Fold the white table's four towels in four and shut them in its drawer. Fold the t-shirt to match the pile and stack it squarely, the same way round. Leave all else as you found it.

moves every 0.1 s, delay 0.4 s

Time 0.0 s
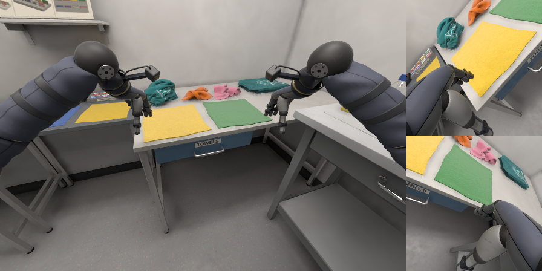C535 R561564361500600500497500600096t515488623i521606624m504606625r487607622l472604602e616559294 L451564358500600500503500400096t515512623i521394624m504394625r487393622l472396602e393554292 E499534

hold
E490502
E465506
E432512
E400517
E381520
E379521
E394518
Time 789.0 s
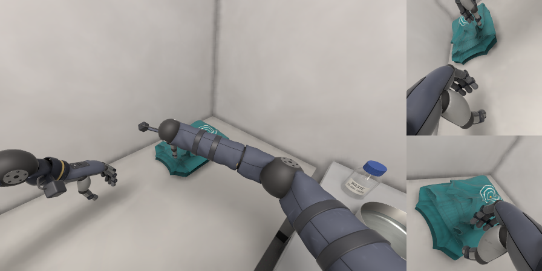C537 R474610369488599509520493598046t514517624i521577625m504577626r487578622l472579610e548574306 L421609319500600499454499411042t515482624i521425625m504424625r488424622l472422610e366555232 E508536

R500500500501501500500e501494501 L501500520502501499500
R501501500e502492502 L502500531502501498500
R501502500502501500500e501494502 L503501537503501498500
R501502501502501500500e501495501 L504501540503502499500
R501501501502501499500e499494501 L504501539503502499500
R501502500502501499500e500494501 L505501539504501498500
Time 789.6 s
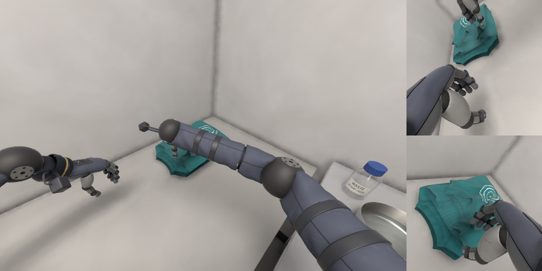C537 R474610369488599510521493597046t514517624i521577625m504577626r487578622l472579610e548573306 L422609324500600501453501412042t515482624i521425625m504424625r488424622l472422610e366556236 E508536

R501502500502501500500e501495501 L506501539504501498500
R502502501502502500500 L507501538504501498500
R502503501 L508501538504501498500
R502503501501501500500 L508502538504502498500
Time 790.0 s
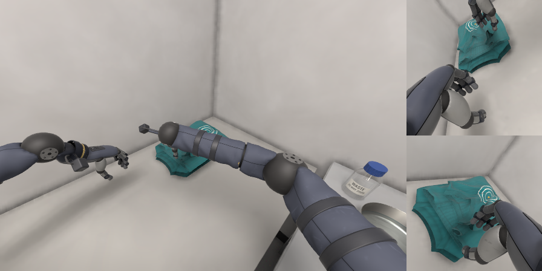C537 R475611369489599513523490597046t514517624i521577625m504577626r487578622l472579610e549571306 L423609341503600504451505413042t515482624i521425625m504424625r488424622l472422610e366559250 E508536

R502503501502502499500 L509502538504502498500
R502503502503502499500 L509502537504502498500
R501503502503502499500 L510503538503503497500
R501503503503503499500 L511504538503504497500
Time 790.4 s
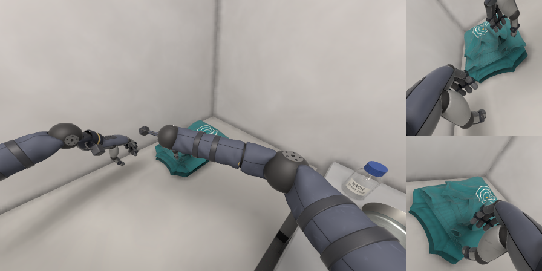C537 R475612370490598516525487596046t514517624i521577625m504577626r487578622l472579610e549570306 L426610358506599510450511414042t515482624i521425625m504424625r488424622l472422610e370562264 E508536

R501504504503503499500i500499500m500499500 L511506538504504497500
R502505505503502499500 L511507538504503497500e521507528
R502504505504502499500 L513507538504503497500
R502505506504503499500 L514507537504503497500
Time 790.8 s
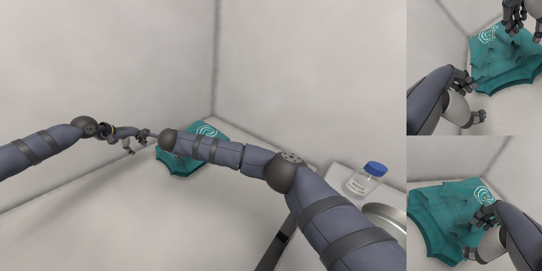C537 R476614371491598520527483595046t514517624i521577625m504577626r487578622l472579610e549571306 L430611375511598514447517417042t515482624i521425625m504424625r488424622l472422610e376566278 E508536

R502506506503503499500t501501500r500499500l500499500 L514509535503503498500
R502507507503502499500 L515509534503503498500
R502508509504503498500 L517510533504503497500
R503510511506504498500 L519512532505502496500
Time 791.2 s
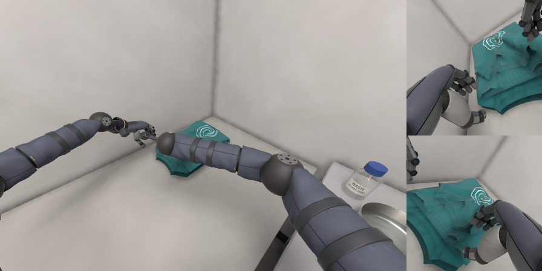C537 R477615373494597525531478593045t514517624i521576625m504577626r487578622l472579610e547572306 L435614393516597518443524421042t515482624i521425625m504424625r488424622l472422610e386570291 E508536

R504512512507505497500e487514495 L519514529506500496500
R504512511506505497500e487515494 L516513522506499497500
R503509508505504498500 L511509514505499499500
R502504504 L505504507
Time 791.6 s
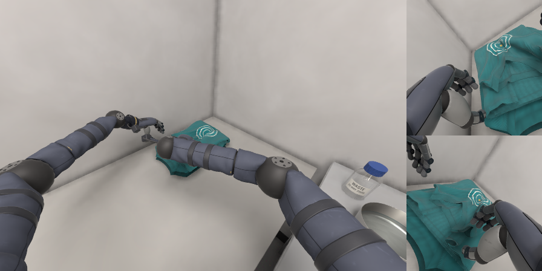C537 R478619377497595530534473590044t515517624i521576625m504576626r487577622l472579610e544573305 L441618408522595521441530425042t515482624i521425625m504424625r488424622l472422610e400576304 E508536

hold
hold
hold
hold
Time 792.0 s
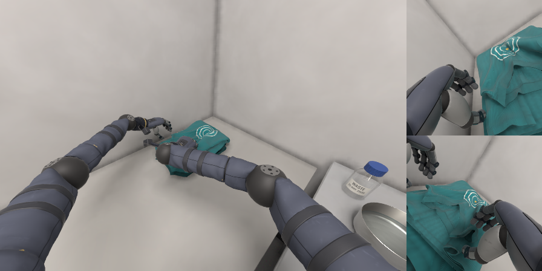C537 R479623382503592539539464585044t515517624i521576625m504576626r487577622l472579610e539578303 L448623418526592528442538428042t515482624i521425625m504424625r488424622l472422610e414581311 E508536

R501504501501500500500 L501504500501500499500
R503508503 L504507501502499499500
R505511504502500500500 L506511503503498499500
R506512505503500501500 L508511505504498499500
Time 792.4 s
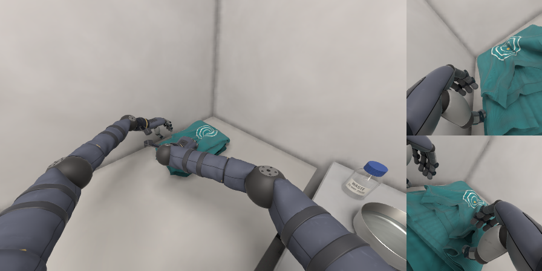C537 R479624382503592539539463584044t515517624i521576625m504576626r487577622l472579610e539578303 L449623419525592529442539428042t515482624i521425625m504424625r488424622l472422610e415581311 E508536

R507509506503500501500e504511498 L509509505504498499500
R507506507502500501500e503511498 L509505506504499499500
R508504507502501501500 L509503507503499499500
R508502508503500501500 L510503508502499500500t500499500
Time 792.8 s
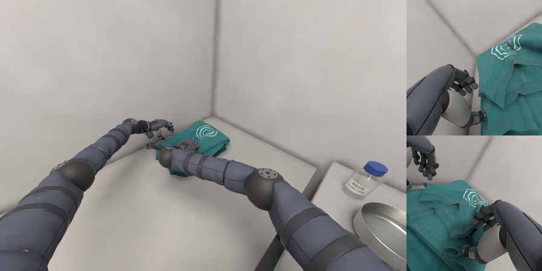C537 R481627384503591542539461583044t515517624i521576625m504576626r487577622l472579610e539580302 L450627420526591533444542429042t515482624i521425625m504424625r488424622l472422610e416584311 E508536

R508502508503500500500 L511501510502498500500
R508501508 L511500511502498500500
R506500506501500501500 L508500509502499500500
R504500505502500501500 L506500506
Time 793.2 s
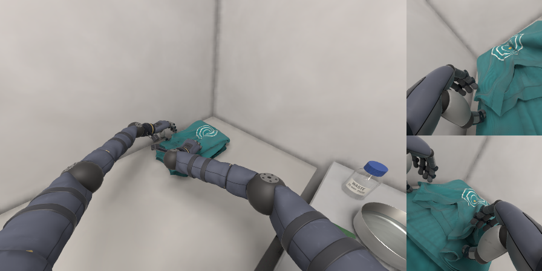C537 R484630387501589545540459582044t515517624i521576625m504576626r487577622l472579610e541584302 L454629423527589538446546430042t515482624i521425625m504424625r488424622l472422610e420586312 E508536

hold
hold
L499499500
hold
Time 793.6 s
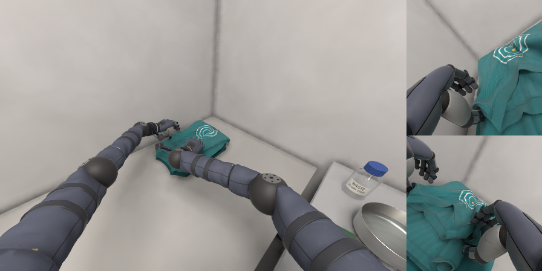C537 R487630390501588547541457580044t515517624i521576625m504576626r487577622l472579610e542584302 L458630428526588541447548430042t515481624i521425625m504424625r488424622l472422610e429585315 E508536

hold
R502500501m500499500r500497500l500497500 Li500499500r500503500l500502500
R503500501t500510498i500495499m500497499r500494500l500494500 L500501499t501494499i500502500m500501500r500506500l500505500
R503500501t502525494i500488498m500493498 Lt500497500m500503500r500503500l500502500
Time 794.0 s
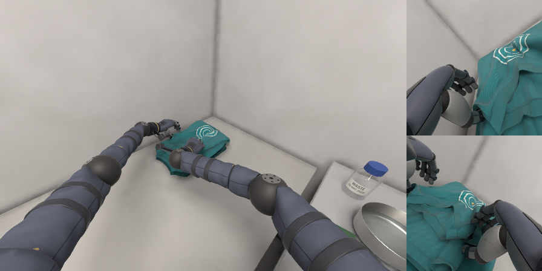C537 R487630391501588548541456580044t515517624i521576625m504576626r487577622l472579610e542585302 L458629428526588541447548430042t515481624i521425625m504424625r488424622l472422610e432584316 E508536

R503500501501500499500t503538487i499480495m500489497 L500501499t501492499i500504500m500502500r500503500l500503500
R503500502t504537484i499479494m500488496r500496500l500496500 Lt501481496i500510499m500506499r500502500l500503500
R503501501t502522490i499485496m500489498r500494500l500494500 L500501499t500498500i500504500m500505500
Rt501509497i500489498r500493500l500493500 Lt500501500i500501500m500501500r500504500l500504500
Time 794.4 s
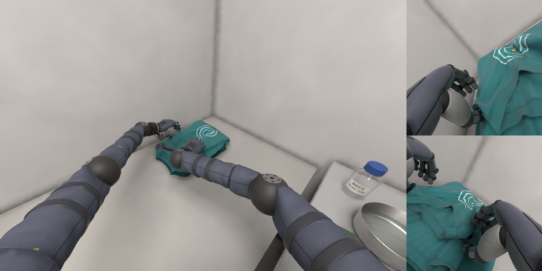C537 R487630391501588548541456580037t515522624i521574625m504574625r487573622l472574610e542585302 L458630428526588541447548430039t515479624i521425625m504425625r488428622l472425610e431584316 E508536

R501500499t501504499i500490498m500495500r500494500l500494500 L500501498t500494499i500504499m500504499r500505500l500505500
Rt500502501i500492499m500496500r500495499l501495500 L500500498t502478493i500512497m500506498
R500500499t499499502i500494499r500495499l501495500 L499501498t502475491i500514496m500508498
R499500498t499497502i500495499m500497500 Lt499509503i500499501m500502501
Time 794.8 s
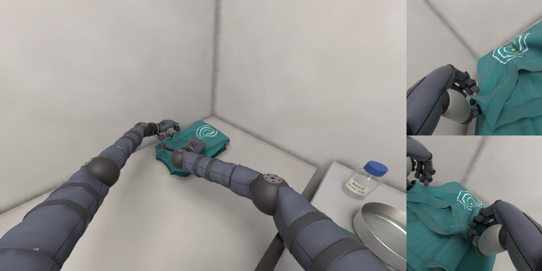C537 R489630392502587549540455580001t517548617i520563623m504564623r487567622l472569610e543585302 L458630428526588541447548430022t516469623i521432625m504431625r488430622l472428610e431585316 E508536

Rr500497500l500497500 L498501499t500502502i500500501m500500501r500503500l500503500
R500500499t500499501r500498500 Lt502488495i499509498m500504499
R500500499t500502500i500497499m500498500 L499500498t504469484i499517494m501509497r500504500l500504500
R499500498t501511496i500493498m500496499 L500500498i499516494m501509497r500503500l500503500
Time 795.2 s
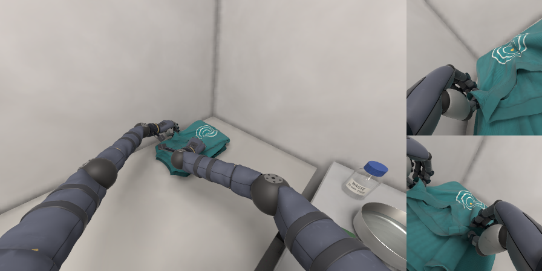C537 R489630391502587549540455580002t516544620i521560624m504561624r487560621l473562610e543585302 L458630427526588541447548430001t516454618i521440623m504436623r488435622l472433610e429586315 E508536

R499500498t502519491i500488496m500493498r500499500l500499500 L499501498t503477487m501507498r500503500l500503500
R499499498t503524488i499485494m500492497r500498500l500498500 L499500498t504477487i500518493m500507498r500503500l500503500
R499499497t504527485i499482493m501491497 L498500498t504476486i500519492m500508497
R499499497t504530482i499480491m501490496r500498500l500498500 L498500498t504475485i499521492m500509497r500503500l500503500
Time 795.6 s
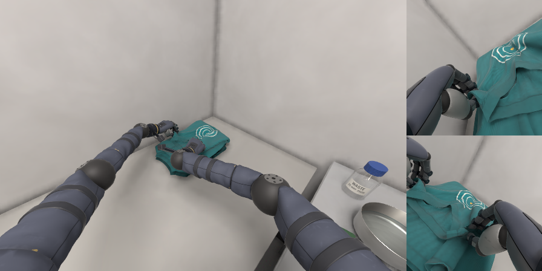C537 R488630391502587549540455580003t516542621i521559624m504560624r487558621l473560610e544585302 L458631426526588541447548430000t516452619i520441624m504440623r488438622l472436610e428586314 E508536

R499500498t504531482i499479491r500498500l500498500 L499500497t503475484i498522491
R498500498t504531481i498478490m500489495 L499500497t503474484m500508497r500502500
R498499498t504531481r500498500l500498500 Li499523490m500509496r500502500l500502500
R499499498t506531481i503476490 L499500499
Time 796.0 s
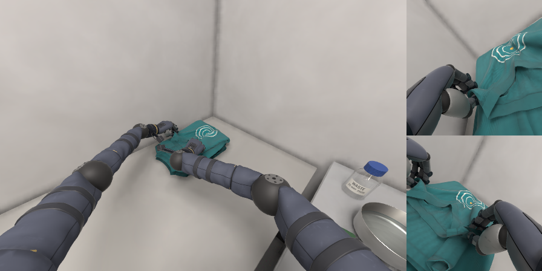C537 R488630390502587549540455580000t516544621i521559624m504558624r487556621l473558610e544585302 L457631426526588541447548430000t518451619i522439624m504441623r488442622l472440610e426587313 E508536

Ri499476490 Lt503476484i492522490r500502500l500502500
Rt504531481m501489496 Lt504479486i490516493m501509496
Rr500499500l500499500 L500499500m502510496
Rt504532480i499476489m501488495
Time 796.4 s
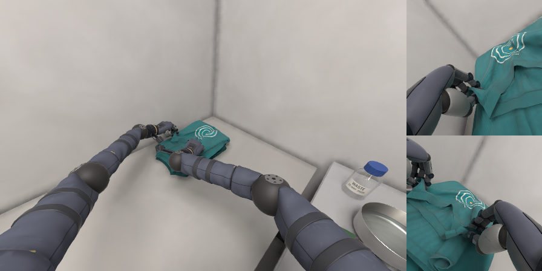C537 R487630389502587549540455580000t517545621i521560625m504557624r487554621l472556610e544585302 L457631425526588541447548430000t517446618i529442624m503443623r488444622l472442610e424588312 E508536

Rt504533480i498475489 Li493519492r500501500l500501500
Rr500499500 Lt505480486i493520491m502511496
Rl500499500
Rm501488494r500499500 Li495523490m502512495r500501500
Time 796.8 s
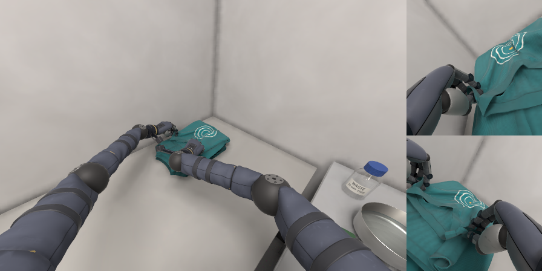C537 R487630389502587549540455580000t517544621i521559625m504557625r487553621l472555610e544585302 L456631425526588541447548430000t515444617i527444624m503442624r488446622l472444610e423588312 E508536

Rt504534479
Ll500501500
Lt507479486
R500498500501500500500m502487494r500499500l500499500 L500498500
R500496499 L499496500500501499500
R501493497 L498492499m503513495
R501490496501500500500i497474488 L498490499500501499500
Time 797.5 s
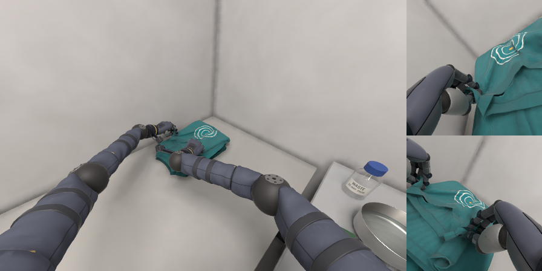C537 R487630389502587549540455580000t517544622i523559626m503557625r487551621l472554610e544585302 L457631425526588541447548430000t513444617i524442625m502441625r488447622l472445610e423588312 E508536

R500489495 L496489499501502499500
R499491494501499501500 L496490498501503499500
R499492494i499474488 L495491497500502499500e493494500
R499493494 L495493497500502499500e493494499
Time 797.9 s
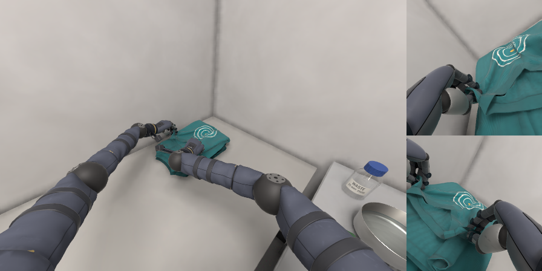C537 R487628388502587550540454579000t518544622i523559626m505556625r487551621l472553610e545585302 L456629425527587541447549431000t514443617i525442625m502441625r488447622l473445610e423587312 E508536

R499495494500501500500 L494494497500502499500
R498496493 L494495496500501499500
R497495492500501500500 L493494496500501499500
R496495491e500496501 L492495494500502499500
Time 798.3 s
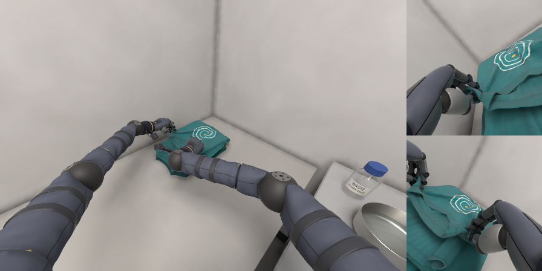C537 R487624386500586551540453579000t517544622i521559626m505556625r487551621l472553610e548584303 L454625424530587540446550433000t514443617i525442625m503441625r488447622l473445610e420586312 E508536

R496495491501501501500 L491495494501502499500
R495496490 L491496493501502499500m502513494
R495497490 L491497493
R494498489 L489498493500501499500
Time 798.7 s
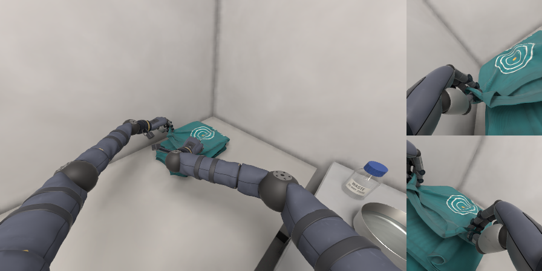C537 R486622383501586551541453578000t518544622i522559626m505556625r487551621l472553610e548584303 L452622422532586540445551434000t514443617i525442625m503441625r488447622l473445610e417585311 E508536

R495499490500501500500 L490498493500501499500
R496499492 L492499494500501499500
R498499495 L496500496
L498500499500501500500
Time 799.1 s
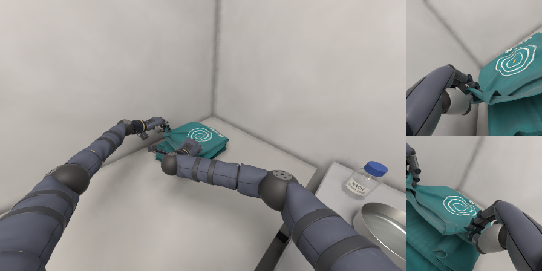C537 R484621378500586552542453578000t517544622i522559626m505556625r487551621l472553610e548583303 L448621419534585540444552436000t514443617i525442626m502441625r488447622l473445610e412586309 E508536

R500500500
L501499500
hold
hold
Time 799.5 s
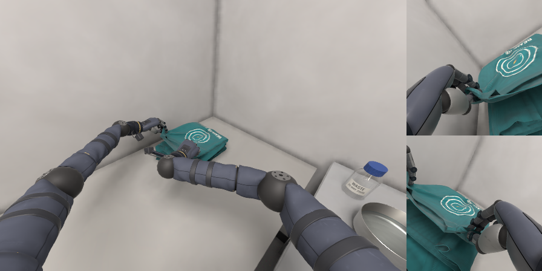C537 R483620376501586552542453577000t517544622i522559626m505556625r487551621l472553610e548584303 L445621417535585539444553436000t514443617i525442626m502441625r488447622l473445610e409586307 E508536

hold
hold
hold
R499501498 L498501498
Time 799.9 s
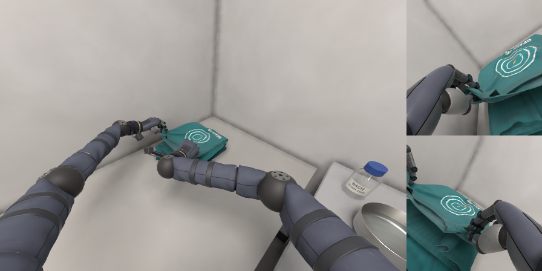C537 R483620376501586552542453577000t517544622i522559626m505556625r487551621l472553610e547584303 L445621417535585539443553437000t514443617i525442626m502441625r488447622l473445610e410586307 E508536

R497503495499500501500 L495503496
R496505493 L493504495499501500500
R495506492499500501500 L493505495
R495508493 L494506495498501501500
R496508493498500500500 L494507495498501501500
R497508494 L494507495498501501500
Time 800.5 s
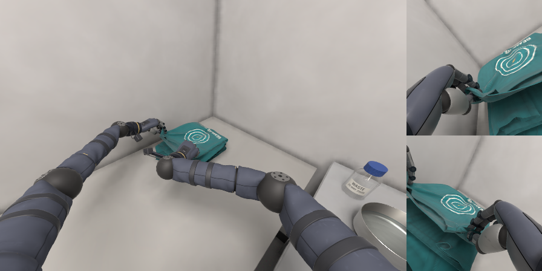C537 R482621374500586551543454578000t517544622i522559626m505556625r487551621l472553610e547584303 L443622416535585539443553437000t514443617i525442626m502441625r488447622l473445610e408587306 E508536

R496508495498501501500e496501499 L494509496
R497510496498501500500 L495509497499502500500
R498510496498500499500 L496509497498502500500
R498511497498500500500 L497509497498501501500
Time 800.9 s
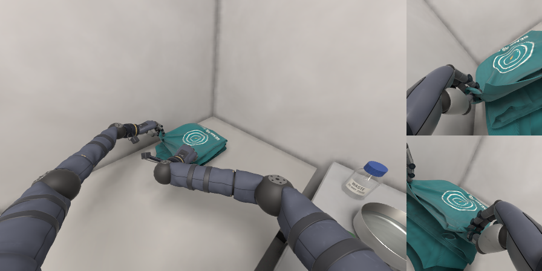C537 R480625371500587549543456579000t517544622i522559626m505556625r487551621l472553610e546586302 L441625414535586536442550436000t514443617i525442626m502441625r488447622l473445610e408587305 E508536

R498510497498501500500 L498510497499501501500
R499508498 L498508498499501501500
R500506498 L499505499
R500503499499500500500
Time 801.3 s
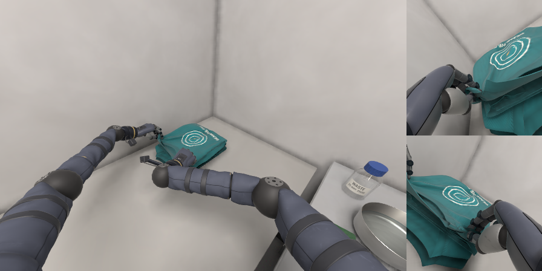C537 R479629369500588547543458580000t517544622i522559626m505556625r487551621l472553610e544587301 L438629412535587533440549436000t514443617i525442626m502441625r488447622l473445610e409588305 E508536

L500501500
R500500500
hold
Rt504534479
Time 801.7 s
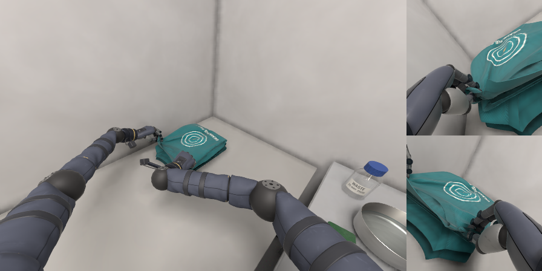C537 R478632369501589545544459580000t517544622i522559626m505556625r487551621l472553610e543589300 L438632412535588532439547436000t514443617i525442626m502441625r488447622l473445610e410589306 E508536

R500501499t502526487i498480492m499490496r500502500l500502500 L500500499499500501500t505488493i495519492m502510496r500499500l500499500
R499501498499500501500t499506498i499492497m499498499r500506501l500505500 L499501498498500501500t503507503i496508498m502504499r500495500l500495500
R499501498498500501500t498492502i499500499m499503500r500509500l500506499 L498501498498500501500t502521507i497500500m501500500r500493500
R499502498t498490502i499501500l500505499 L498501498499500502500t502525508i497499500m502499500r500493500l500494499
R499502498498500501500t498487502i499504500m500505500r500507500l500507500 L499501498499500502500t503527507i497497499m502498499r500494500l500494500
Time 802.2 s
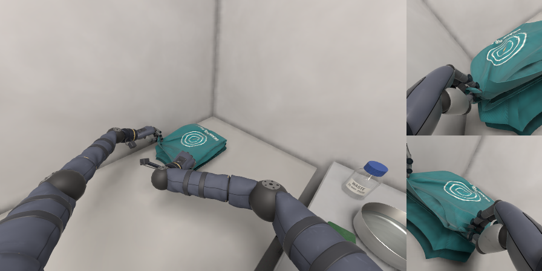C537 R478632369501589545544459580000t517544622i522559626m505556625r487551621l472553610e543589300 L438632412535588532439547436000t514443617i525442626m502441625r488447622l473445610e410589306 E508536

R498501498i500504500m500504500l500506500 L499502497498500502500t501513502i498497499r500497500
R499501498499500501500t499494500i500505500m500505500r500505500l500508500 L499501497i499494499m500495500r500495500l500494500
R499501498499500501500t500498500m500503500l500504500 L499501498498500501500t499499499r500497500l500497500
R499500498498500501500t500497500i500505500m500505500r500505500l500506500 L499501498498500502500t499502500i500493500m499493500r500495500l500495500
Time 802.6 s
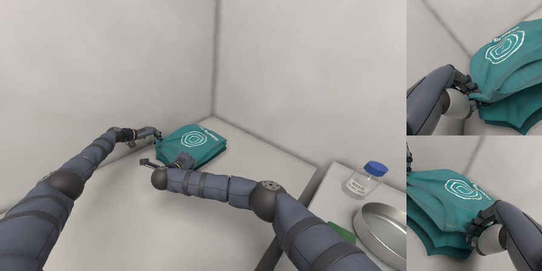C537 R478633368500590543544462581008t516536624i521559625m504559625r487559621l472559609e543589300 L437633411533590530438544435008t515463624i522441626m504440625r488440622l473440609e409588306 E508536

R498500497497500501500m500503500 L499500498498500502500t499502500i500494500r500496500l500496500
R498500497498500501500t500495500i500505500m500505500r500505500l500505500 L498500498498500502500t500505500m500496500r500495500l500495500
R499500497498500502500t500497500i500503500m500502500 L497500498497500503500m500498500r500496500l500496500
R499500498497500502500t500495500i500505500m500505500r500505500l500505500 L498500498497500503500t500505500i501498501m500497500r500495500l500495500
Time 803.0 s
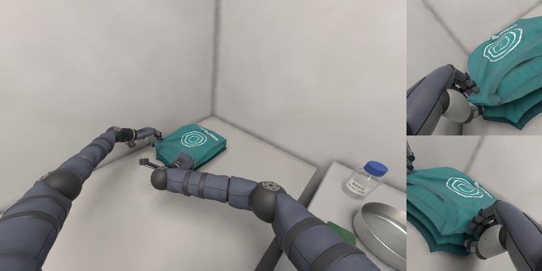C537 R477634367499591541545464582021t515529625i521564625m504564625r487565621l472567609e543590300 L436633410531591527437541434022t515472625i520434625m504435625r488435622l473433609e408588305 E508536

R499500498497500501500t500497500i500502500m500503500r500503500l500503500 L498499498498500502500
R498500497498500501500t500494500i500505500m500506500r500505500l500505500 L498500497498500502500t500505500i501496501m500495500r500495500l500495500
R498500497498500501500t500497500i500503500m500503500r500502500l500502500 L498500497498500502500t500503500i500498500m500497500r500498500l500498500
R499500497498500501500t501494500i500506500m500505500r500505500l500505500 L499500498498500502500t500505500i500495500m500495500r500495500l500495500
